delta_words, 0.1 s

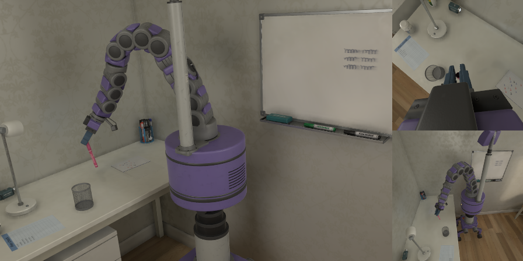R -554 567 1604, -58 81 1, -5 -5 100, 13. Base. Camera 1582, -2 33 95, 100 7 0

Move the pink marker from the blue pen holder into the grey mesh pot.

R right 3 down 1 near 58 tipnear 2 ccw 9 tipleft 1 close 3 B500500500
